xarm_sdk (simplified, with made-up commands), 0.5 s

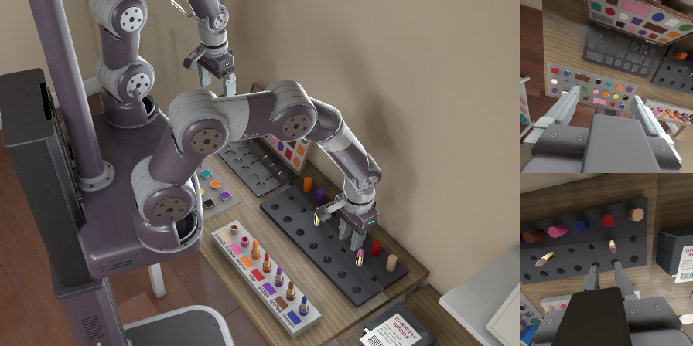R 473 -194 110, -2 0 -100, 28 -96 -1, 30. L 294 275 254, 1 0 -100, 35 -94 0, 94. Base. Camera -28 -1000 1260, 23 67 -71, 94 -33 -1
right.set_servo_cartesian([472.8, -193.8, 109.8, -179.6, 0.9, 16.2])
right.set_gripper_position(271)
left.set_servo_cartesian([294.2, 275.0, 253.7, 179.9, -0.4, 20.3])
left.set_gripper_position(850)
base.move(0.0, 0.0, 0.0)

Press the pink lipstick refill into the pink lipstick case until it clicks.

right.set_servo_cartesian([499.7, -205.4, 93.4, -179.8, 0.4, 16.2])
left.set_servo_cartesian([294.0, 274.9, 253.7, 180.0, -0.3, 20.3])
base.move(0.1, 0.0, 0.0)
